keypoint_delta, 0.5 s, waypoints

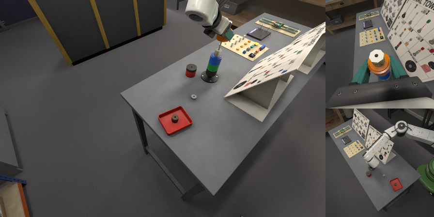R 258 305 612, 65 60 46, 58 0 -82, 55. Base. Head -36 54. Camera 546, 0 81 59, 100 0 0

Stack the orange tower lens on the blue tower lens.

R499529499505500494496500507 B500500500 E500500
